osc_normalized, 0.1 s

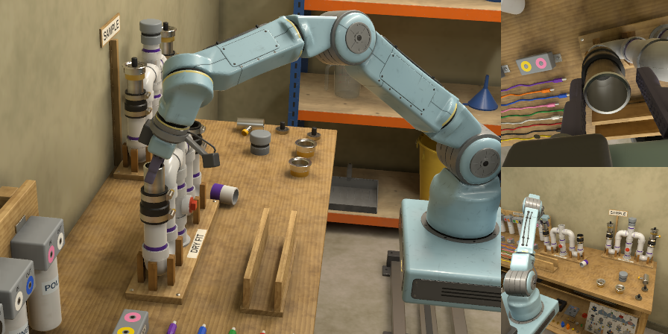R 660 337 253, 35 0 -94, -1 -100 0, 48. Base. Camera 317 1651 903, 11 -90 -42, -99 -14 3

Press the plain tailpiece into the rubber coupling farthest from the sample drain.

[0.001, -0.001, 0.002, 0.000, 0.000, 0.000, -0.49, 0.000, 0.000, 0.000]
